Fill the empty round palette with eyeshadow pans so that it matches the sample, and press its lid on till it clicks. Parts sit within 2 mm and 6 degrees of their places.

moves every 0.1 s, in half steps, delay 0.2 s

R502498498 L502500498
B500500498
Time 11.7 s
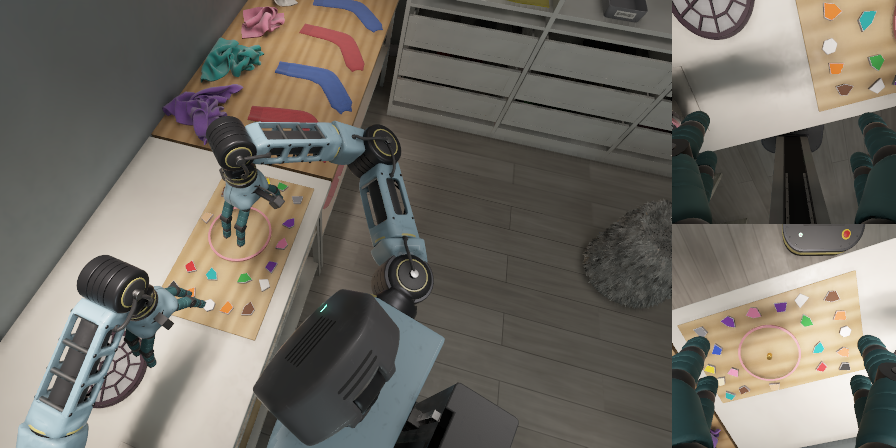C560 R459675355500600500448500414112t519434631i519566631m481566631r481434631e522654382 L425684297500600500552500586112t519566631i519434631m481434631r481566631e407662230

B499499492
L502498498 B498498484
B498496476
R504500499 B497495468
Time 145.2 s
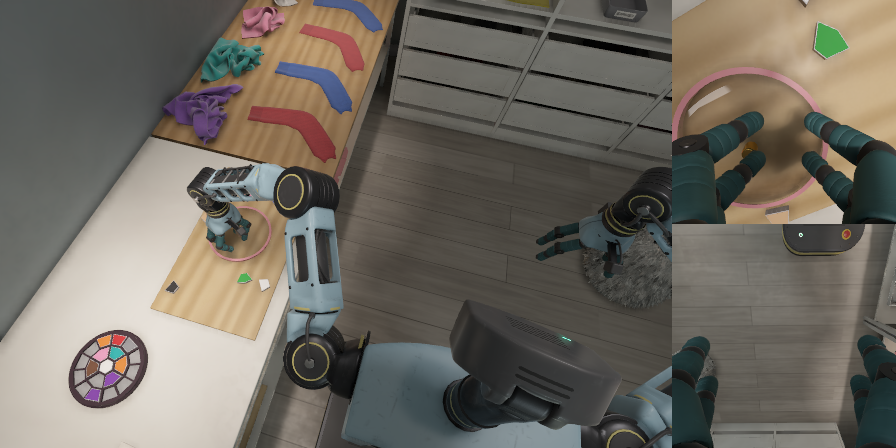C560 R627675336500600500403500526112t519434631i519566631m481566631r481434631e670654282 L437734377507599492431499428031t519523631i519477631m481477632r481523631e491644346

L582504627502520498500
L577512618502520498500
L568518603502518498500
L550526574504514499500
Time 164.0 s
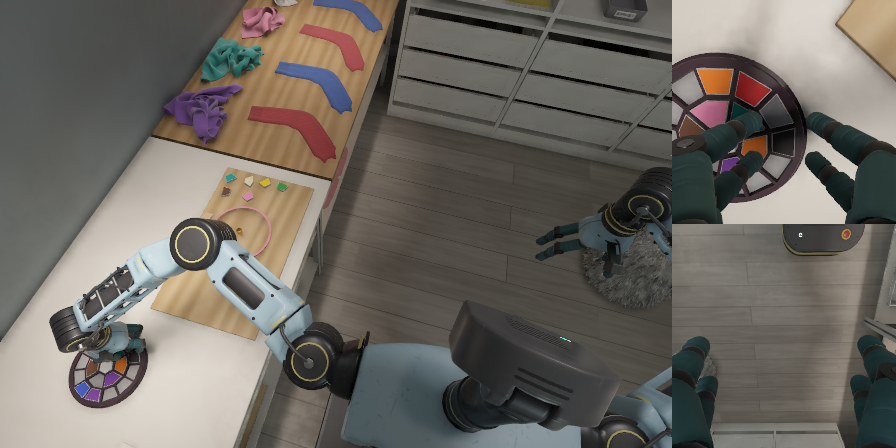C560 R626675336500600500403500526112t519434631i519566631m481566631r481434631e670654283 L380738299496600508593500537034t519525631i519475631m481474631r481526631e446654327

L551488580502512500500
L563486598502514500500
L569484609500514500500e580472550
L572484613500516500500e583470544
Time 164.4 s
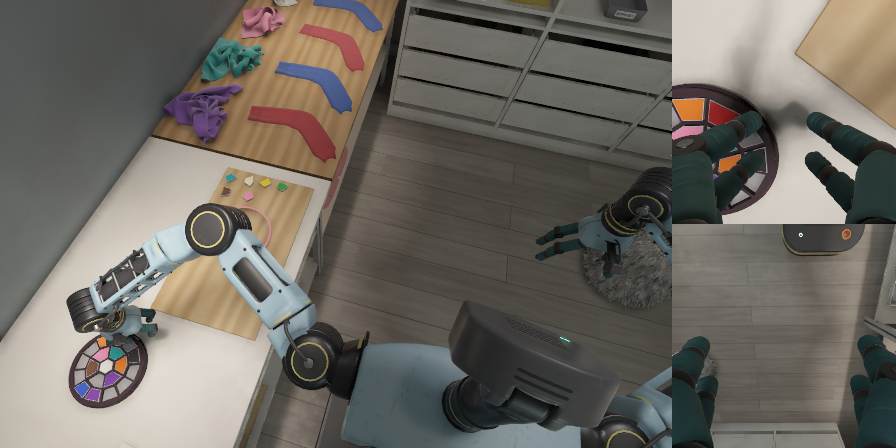C560 R626675336500600500403500526112t519434631i519566631m481566631r481434631e670654283 L388736313496600509595501531034t519525631i519475631m481474631r481526631e455650334

L574484615502516500500e585476539
L574484613502516498500e583482533
L569484607502514498500
L563486598502514498500
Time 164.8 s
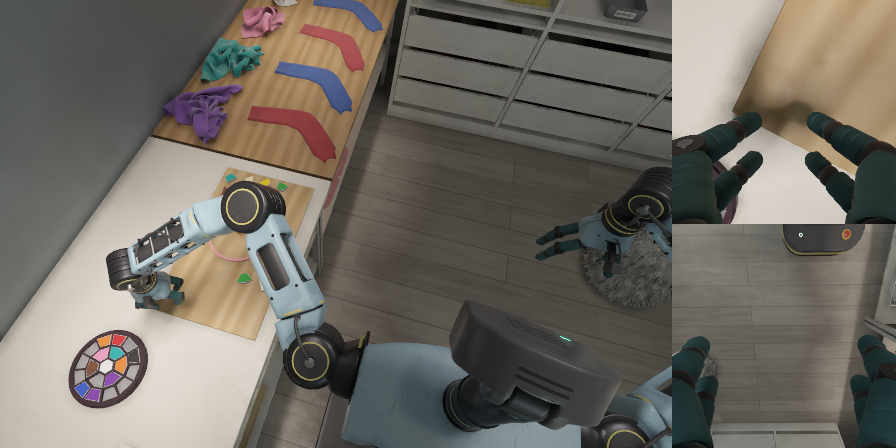C560 R626675336500600500403500526112t519434631i519566631m481566631r481434631e670654283 L401733333497599510598501522034t519525631i519475631m481474631r481526631e470646342

L551488578502512500500
L536492554
L522494531502504500500
hold
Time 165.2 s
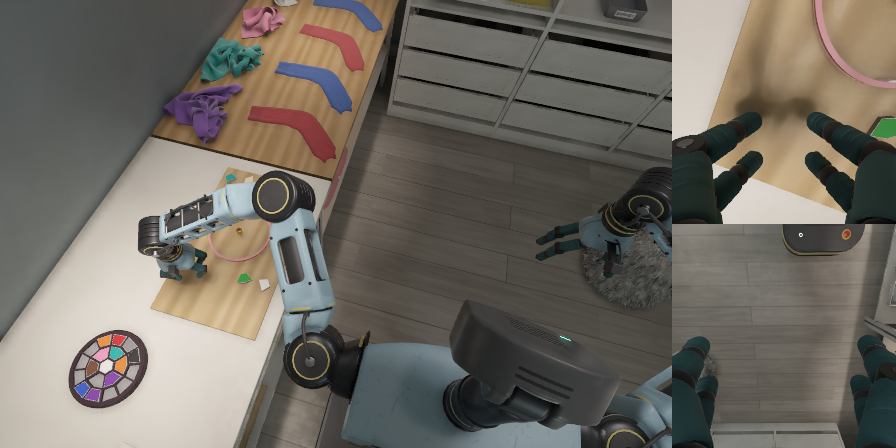C560 R627675336500600500403500526112t519434631i519566631m481566631r481434631e670654283 L410731349498599510599501515034t519525631i519475631m481474631r481526631e481645345

L503498504
hold
hold
hold
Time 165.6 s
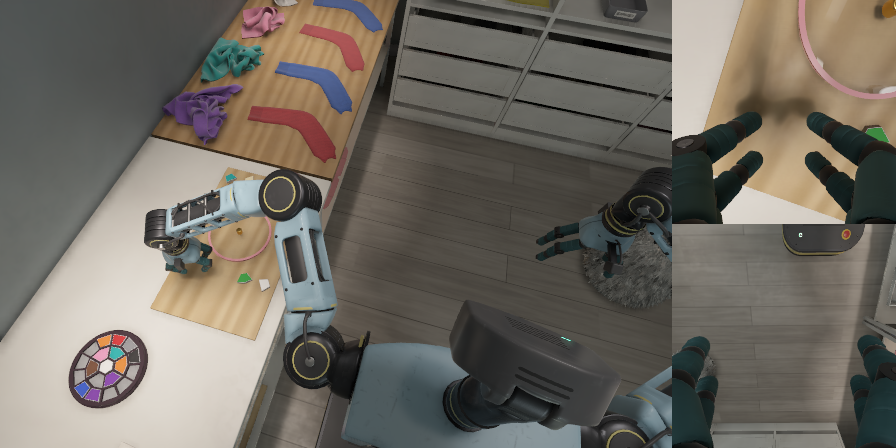C560 R626675336500600500403500526112t519434631i519566631m481566631r481434631e670654282 L412731351498599511599500514034t519525631i519475631m481474631r481526631e482645345

B503502500
B513508500
B526516500
B538524500
B544528500
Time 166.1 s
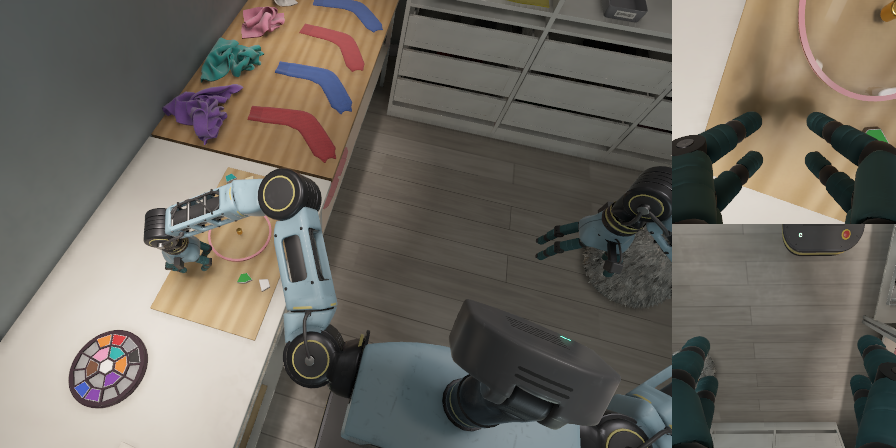C560 R626675338500600501403500526112t519434631i519566631m481566631r481434631e668654289 L411730354498599511599500514034t519525631i519475631m481474631r481526631e481645351

B546529501
B543527501
B535522500
B522514500
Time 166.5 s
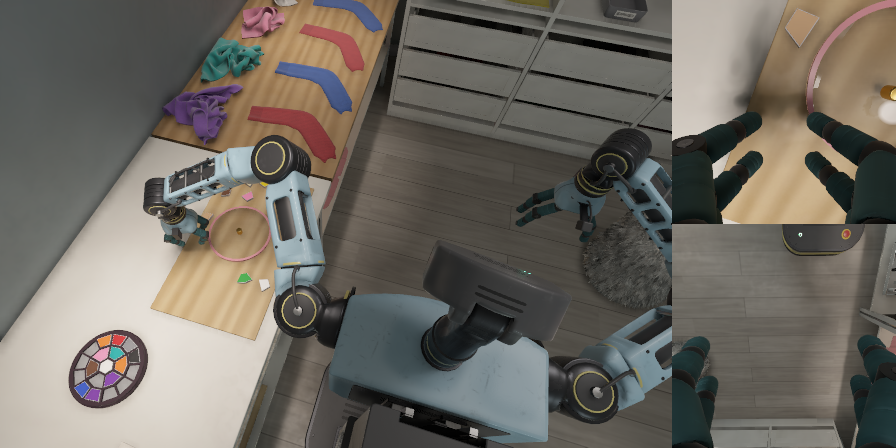C560 R618676362500600499403500526112t519434631i519566631m481566631r481434631e661654310 L404731376498599510599500514034t519525631i519475631m481474631r481526631e474645373

B509506500
hold
hold
hold
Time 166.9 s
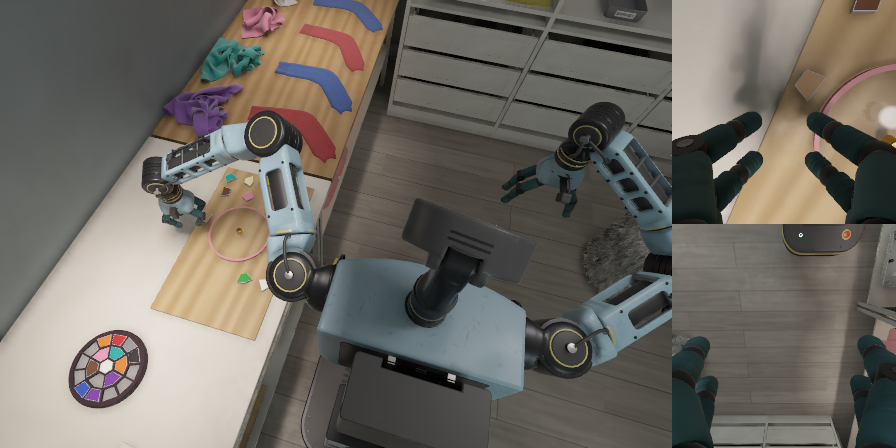C560 R616675370500600500403500526112t519434631i519566631m481566631r481434631e659654316 L401731385498599510599500514034t519525631i519475631m481474631r481526631e472645379

hold
hold
hold
hold
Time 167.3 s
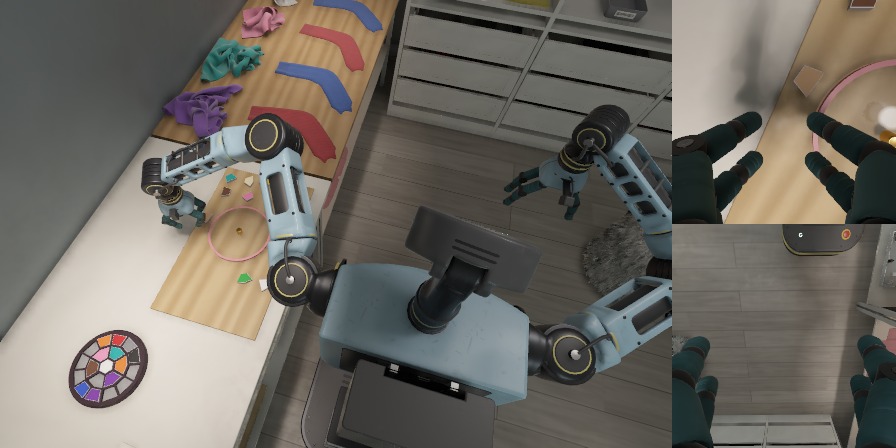C560 R616675370500600500403500526112t519434631i519566631m481566631r481434631e659654317 L401731385498599510599500514034t519525631i519475631m481474631r481526631e472645379

hold
hold
hold
L508502511500502500500
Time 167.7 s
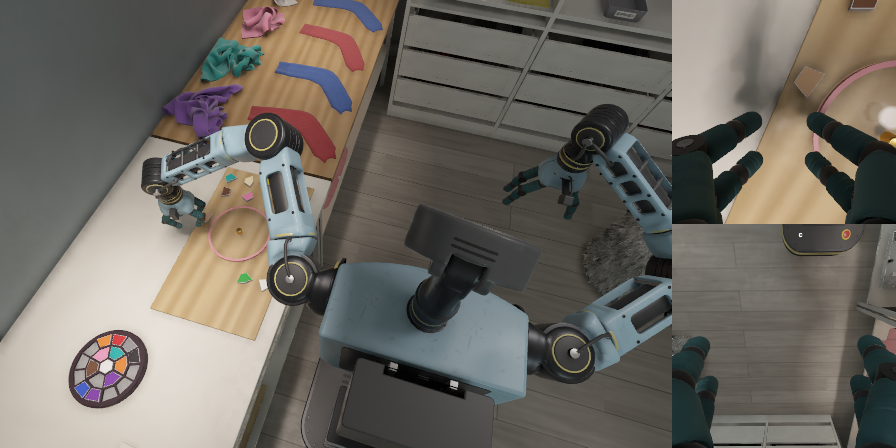C560 R616675370500600500403500526112t519434631i519566631m481566631r481434631e659654317 L401731384498599511599500514034t519525631i519475631m481474631r481526631e472645379

L519504527500504500500
L539508556500508500500
L556512583500512500500
L575518610500516500500e555518512
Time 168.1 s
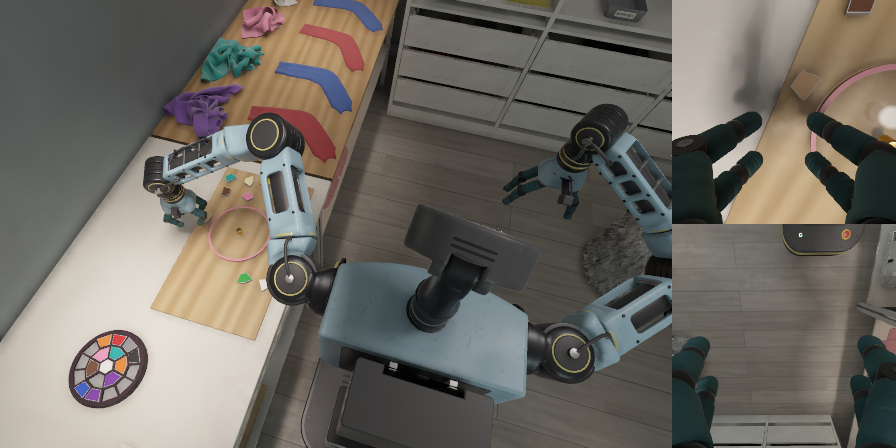C560 R616675370500600500403500526112t519434631i519566631m481566631r481434631e659654317 L403732388498599510599500513034t519525631i519475631m481474631r481526631e475646380

L586522626500518500500e557524512
L592522636502520500500e551528511
L592522636502520500500e543536510
L584520625502518500500e530538509
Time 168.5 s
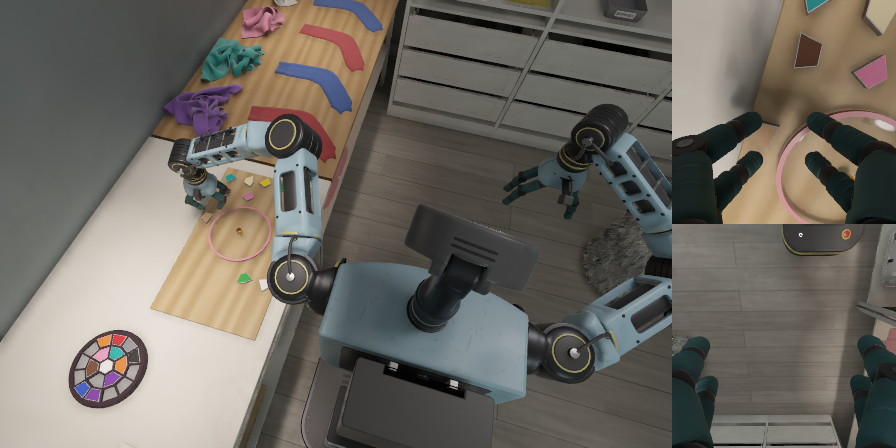C560 R616675370500600500403500526112t519434631i519566631m481566631r481434631e659654317 L416735408499600510600501503034t519525631i519475631m481474631r481526631e485650382

L575518610502516500500e520540509
L556514581502512500500e509532506
L536510554502508498500
L517512525
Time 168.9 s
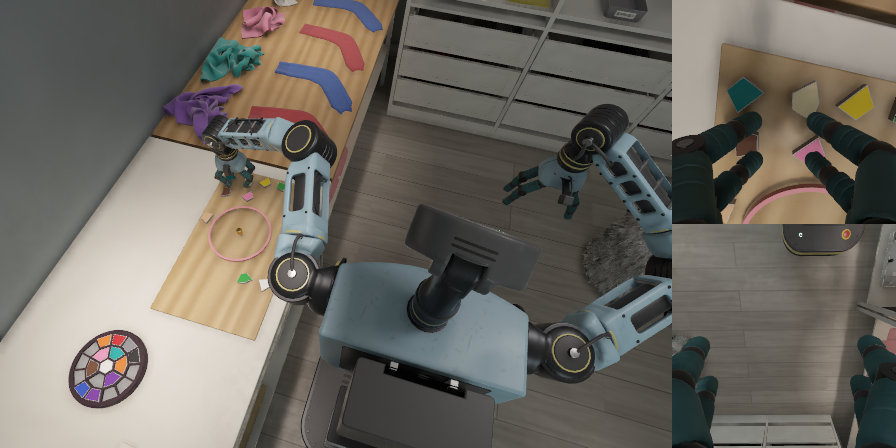C560 R616675370500600500403500526112t519434631i519566631m481566631r481434631e659654317 L431739430500600509600501492034t519525631i519475631m481474631r481526631e489657384

L506514509502502500500
hold
hold
L500500498
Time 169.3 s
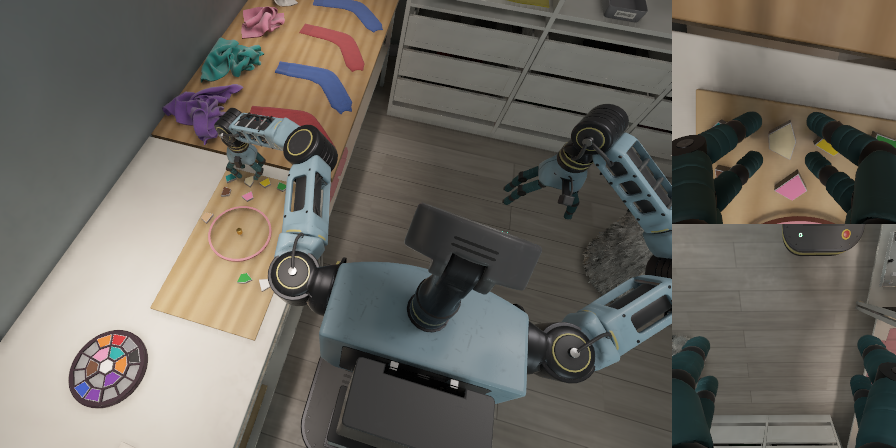C560 R616675370500600500403500526112t519434631i519566631m481566631r481434631e659654316 L434742435501600510599500489034t519525631i519475631m481474631r481526631e489659384

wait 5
L499498496
hold
L500498498
hold
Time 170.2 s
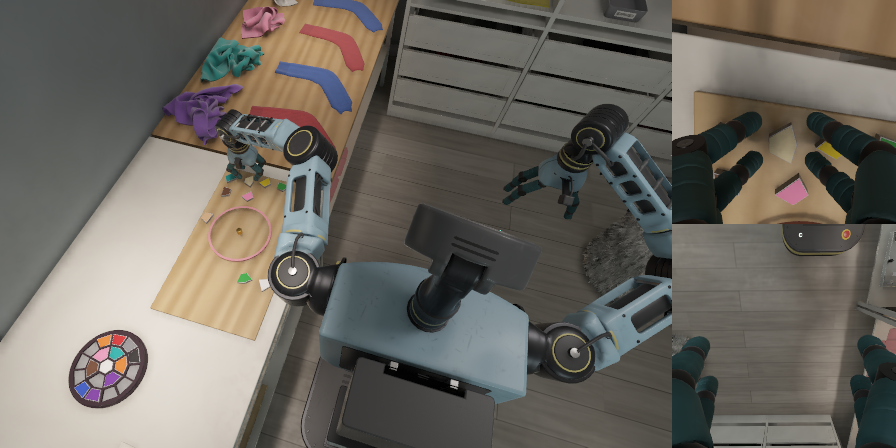C560 R616675370500600500403500526112t519434631i519566631m481566631r481434631e659654317 L434742435501599510599500489034t519525631i519475631m481474631r481526631e489659384

hold
L500512502502498500500t500495500i500505500m500505500r500496500
L499522504
L499524504t500495500i500505500r500496500
L500518500t500495500i500505500m500504500r500496500
Lt500495500i500505500m500504500r500496500
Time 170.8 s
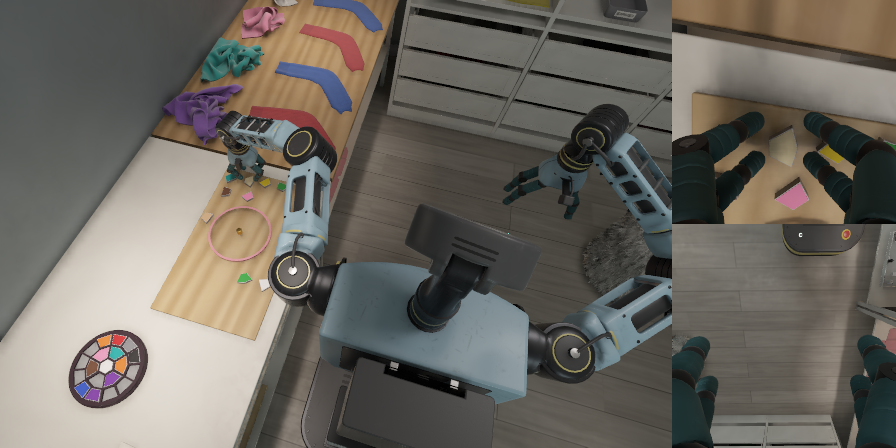C560 R616675370500600500403500526112t519434631i519566631m481566631r481434631e659654317 L434744436501599511600500490026t519521631i519479631m481478631r481523631e488661385

Lt500495500i500505500m500504500r500496500
L500500498t500495500i500505500m500499500r500501500
Lt500495500i500505500m500499500
Lt500495500i500505500
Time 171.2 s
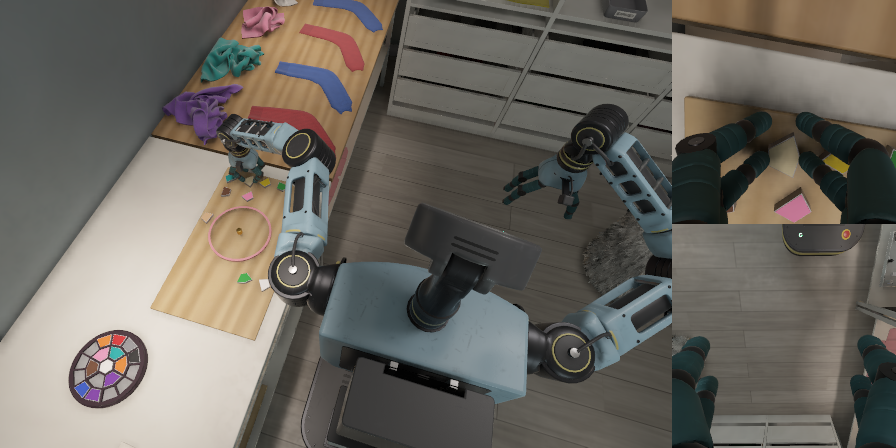C560 R616675370500600500403500526112t519434631i519566631m481566631r481434631e659654317 L434746436501599511600500490015t519515631i519484631m481480631r481520631e488662385

Lt500497498i500505498m500507498r500494498
Lt500496498i500507497m500511497r500490498
Lt500495497i500509496m500513496r500487497
Li500507497
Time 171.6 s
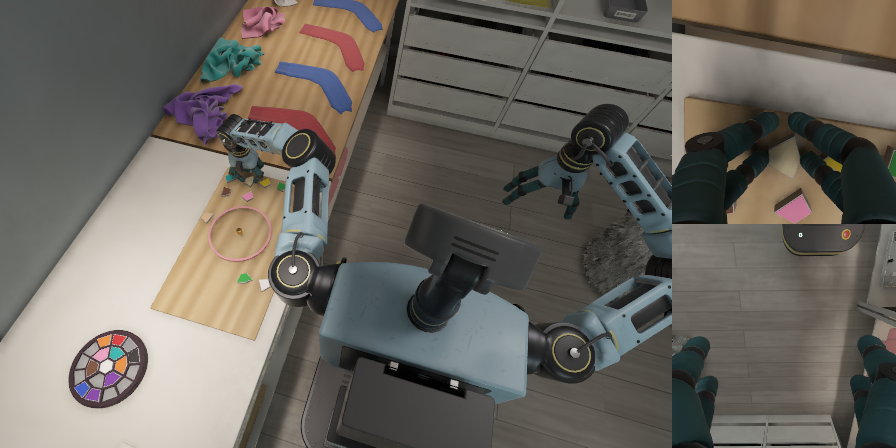C560 R616675370500600500403500526112t519434631i519566631m481566631r481434631e659654317 L434746436501599511600500490004t519510630i519490630m481480631r481521630e488662385

L500496498t500499500i500502500m500509498r500491498
L500494498i500501500
L500488498t500499500
L502480498
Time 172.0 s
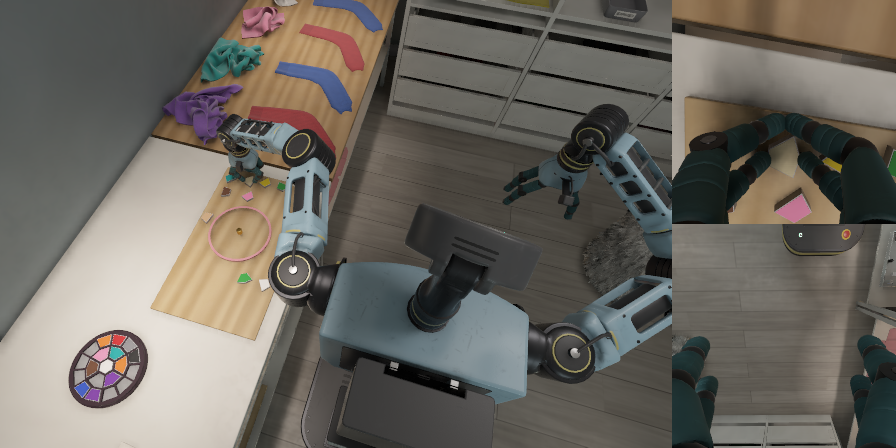C560 R616675370500600500403500526112t519434631i519566631m481566631r481434631e659654317 L434746436501599511600500490000t519508629i519494629m481482631r481519631e488662385

L499472496t500497499i500504498m500506498r500494498
L496460487500504500500t500496499i500505498m500507498r500493498
L490454469500510500500t500495498i500506497m500508497r500492497e505460493
L477454441500520500500t500495498i500507497m500510496r500490497
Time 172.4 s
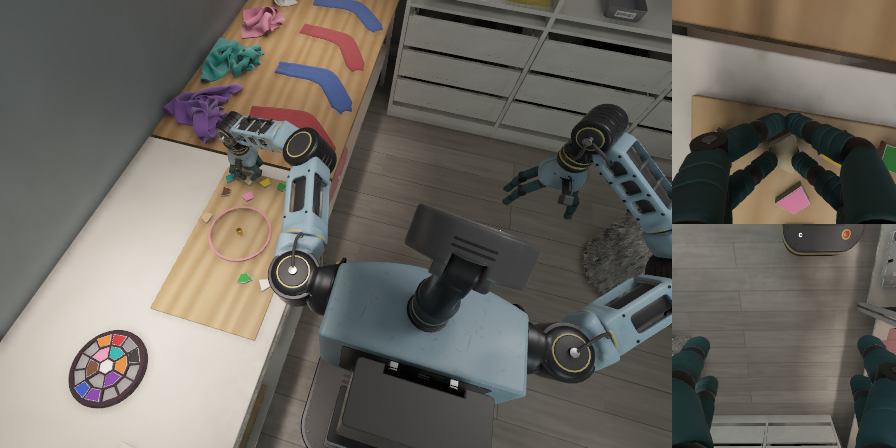C560 R616675370500600500403500526112t519434631i519566631m481566631r481434631e659654317 L434742436501599511599500490000t519507629i519494629m481487630r481514630e489659384

L466460413500530500500t500495498i500509496m500511496r500489496
L452470385500540500500t500494497i500510495m500512495r500488495
L445480368498546500500t500493497i500511495m500513494r500487494e475450486
L441490356498548500500i500512494m500515493r500485493e461452485
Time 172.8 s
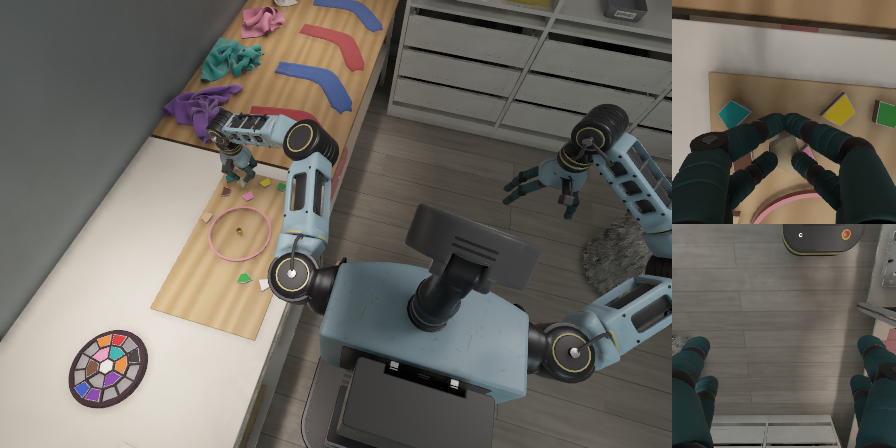C560 R616675370500600500403500526112t519434631i519566631m481566631r481434631e659654317 L429735425502599511597501477000t519506629i519494629m481487630r481514630e489650382

L440496352498550500500t500492496i500513493m500516492r500484493e450460485
L440500352498550500500t500491496i500514493m500517492r500483493e440466483
L442500352498552498500t500490495i500515492m500518491r500482491
L440500350498550500500i500516491m500520490r500480491
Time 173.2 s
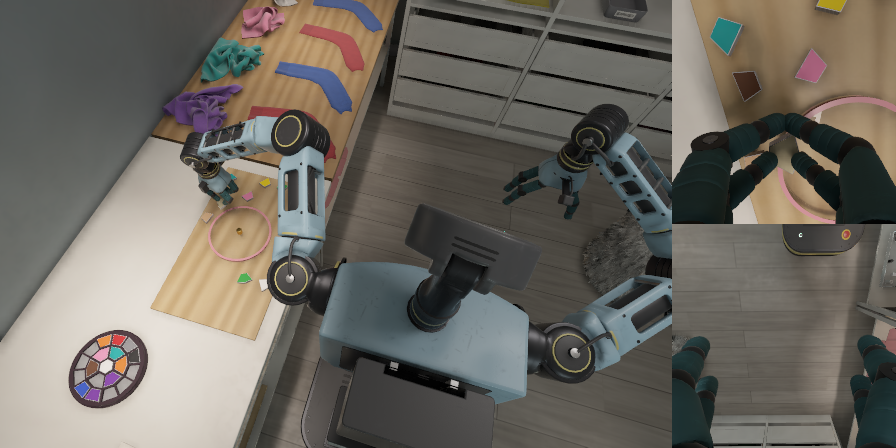C560 R616675370500600500403500526112t519434631i519566631m481566631r481434631e659654317 L419733400505599511586501449000t519506629i519495628m481487630r481514630e481641379

L440500350498550500500t500489495i500517491m500521490r500479490
L440502350498550500500t500488494i500518490m500522489r500478489e415488471
L440502348498552500500t500488493i500519489m500523488r500477488e410492464
L438500349498552500500t500487493i500520488m500524487r500476488e409496458
